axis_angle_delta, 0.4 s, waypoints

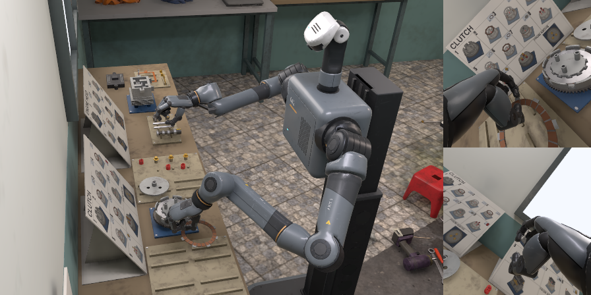R 513 -373 201, 65 12 -75, 75 12 66, 14, tips 17 25 108, 26 67 109, 6 44 75, -13 40 66. L 528 108 91, 0 0 -100, -98 21 0, 5, tips 17 -30 108, 25 -57 108, 6 -44 68, -13 -41 61. Base. Camera 731 1221 1154, -23 -80 -55, -97 25 4

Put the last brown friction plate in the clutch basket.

right position: 0.0 0.0 0.0; rotation: 0.70 -0.14 0.70 0.1; gripper: 1.4; thumb: 0.0 0.0 0.0; index: 0.0 0.0 0.0; middle: 0.0 0.0 0.0; ring: 0.0 0.0 0.0
left position: 2.1 -10.0 1.3; rotation: 0.00 0.02 -1.00 12.5; gripper: 0.0; thumb: 0.1 -0.4 -0.2; index: 0.0 0.3 -0.1; middle: 0.0 0.0 0.1; ring: 0.0 0.0 0.0
base: 0.0 0.0 0.0
